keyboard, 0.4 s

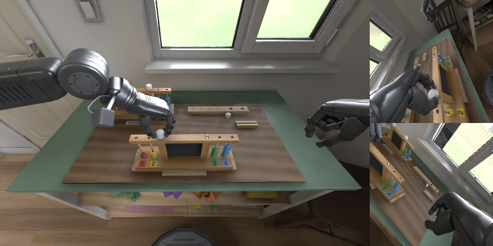R 328 264 201, -1 100 1, -27 -1 96, 5, tips 15 32 125, 16 61 125, 6 44 74, -10 40 66, -21 39 60. L -75 307 253, -1 100 0, -93 -1 -36, 20, tips 15 -29 124, 24 -63 125, 6 -64 125, -10 -43 56, -22 -42 51. Base. Head 0 37. Camera 488, 0 72 69, 100 0 0

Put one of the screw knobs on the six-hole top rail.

R> w1 L> e44 x15
